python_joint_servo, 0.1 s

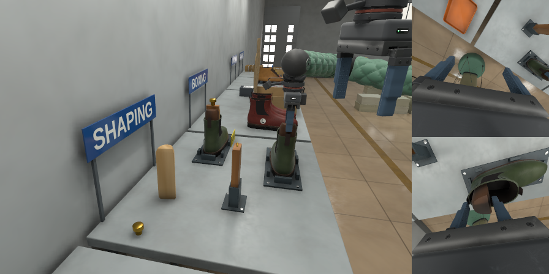R joints 105 82 -97 126 97 -96 64, 566 -459 211, -1 0 -100, -34 -94 0, 52. L joints 113 28 -87 107 -67 97 -98, 641 -27 402, 0 0 -100, 0 -100 0, 110. Torso joints 576. Camera 950 390 502, -11 -93 -35, -99 11 0
right.servo_j([1.839, 1.439, -1.686, 2.203, 1.685, -1.672, 1.113])
right.gripper.move(0.052)
left.servo_j([1.970, 0.483, -1.513, 1.875, -1.164, 1.689, -1.714])
left.gripper.move(0.110)
torso.move(0.576)

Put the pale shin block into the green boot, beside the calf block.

right.servo_j([1.855, 1.431, -1.661, 2.194, 1.712, -1.703, 1.116])
